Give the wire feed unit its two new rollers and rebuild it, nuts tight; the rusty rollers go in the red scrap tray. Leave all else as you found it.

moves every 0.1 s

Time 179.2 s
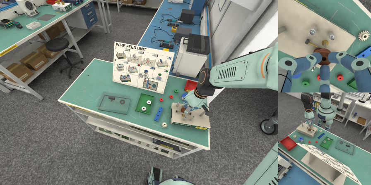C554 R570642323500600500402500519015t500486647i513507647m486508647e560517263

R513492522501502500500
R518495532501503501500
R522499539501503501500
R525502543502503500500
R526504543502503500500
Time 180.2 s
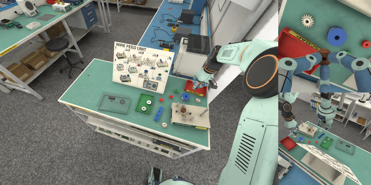C554 R596645367498600506405496531015t500486647i513507647m486508647e573540288

R525514543502504500500
R524516542502503500500
R520518536503503500500
R516518528503503500500
R510515518502503500500
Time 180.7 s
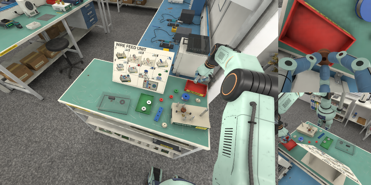C554 R607654386497600508407495536015t500486647i513507647m486508647e580566301

R505511509
R502506503
R500503501501500500500
hold
R500500500
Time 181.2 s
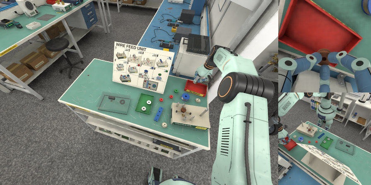C554 R608657387497600509407494537015t500486647i513507647m486508647e581571303

hold
hold
R498502497
R496506494
R495509492
R495512492
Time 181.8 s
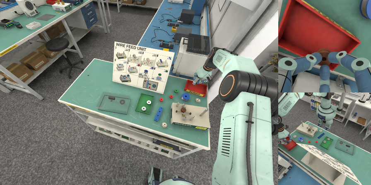C554 R607659385498600510407494537015t500486647i513507647m486508647e580568302

R496516495
R499517498
R500514500
R500510500
R500507500
